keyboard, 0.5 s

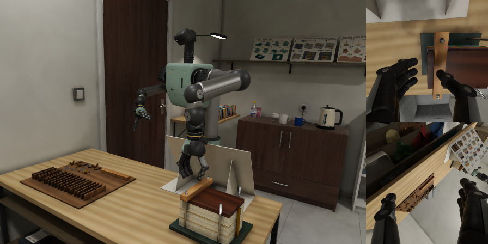R -279 391 1734, 14 56 -82, 62 -69 -37, 126, tips 0 -76 145, 23 74 147, 0 74 147, -23 74 147. L 55 406 941, 2 100 1, 78 0 -63, 38, tips 0 28 145, 23 -27 147, 0 -27 147, -23 -27 146. Base. Camera 592, 1 21 98, 100 -4 0

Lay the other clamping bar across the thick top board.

L> a86 r3 w77 e18 z3
